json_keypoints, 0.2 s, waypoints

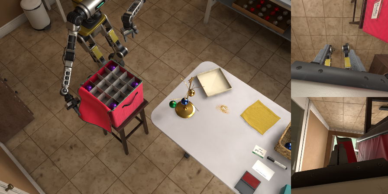R 397 -689 705, 85 -23 -47, 8 94 -33, 2. L 434 -65 1006, 0 0 -100, -34 -94 0, 56. Base. Camera 1385 -1103 2569, -31 38 -87, 81 58 -3
{"right": {"points": [294.5, -661.3, 761.6, 395.7, -699.7, 708.6, 397.3, -679.3, 701.4]}, "left": {"points": [434.4, -65.0, 1126.0, 421.2, -101.5, 1006.2, 447.0, -29.4, 1005.9]}, "base": [0.0, 0.0, 0.000]}

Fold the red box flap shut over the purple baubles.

{"right": {"points": [291.9, -688.7, 780.9, 392.0, -736.0, 733.5, 393.5, -718.7, 723.6]}, "left": {"points": [434.4, -64.9, 1126.0, 421.2, -101.4, 1006.2, 447.0, -29.4, 1005.9]}, "base": [0.1, -0.1, 0.000]}
